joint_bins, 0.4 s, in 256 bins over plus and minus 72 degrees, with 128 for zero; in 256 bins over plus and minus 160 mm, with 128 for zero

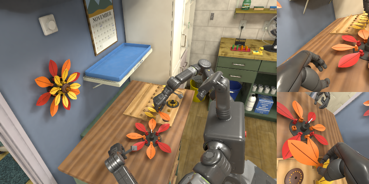R joints 132 57 -107 126 89 -53 14, 461 -143 96, 13 -8 -99, 58 82 1, 0, tips 16 37 124, 16 58 125, 7 45 62, -10 42 56, -22 42 51. L joints 66 63 -39 100 102 -65 -6, 533 248 63, -8 -37 -93, -78 60 -17, 26, tips 15 -26 124, 24 -68 126, 6 -67 125, -10 -40 66, -21 -39 60. Torso joints 146. Base. Camera 145 752 920, 38 -73 -57, -90 -42 -6

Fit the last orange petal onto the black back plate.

119 111 137 120 155 133 84 0 128 128 128 128 128 128 128 128 128 128 128 128 128 128 128 128 128 128 128 128 128 128 70 128 128 128 128 128 128 128 128 128 128 128 128 128 128 128 128 128 128 128
